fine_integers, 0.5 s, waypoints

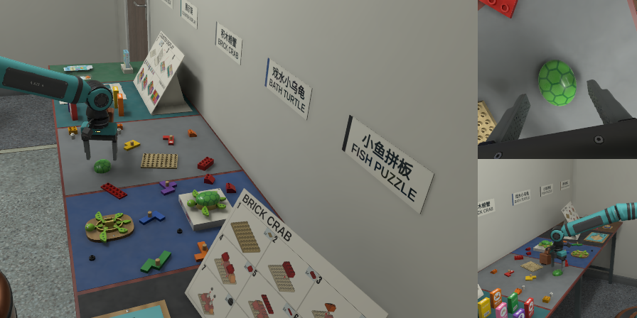R 660 45 48, 0 0 -100, -89 46 0, 78. Camera 309 -1294 826, 49 71 -50, 84 -53 8
66043,4462,4764,16262,-26873,2,7837

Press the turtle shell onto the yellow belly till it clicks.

66125,4363,1625,16257,-26872,3,6737
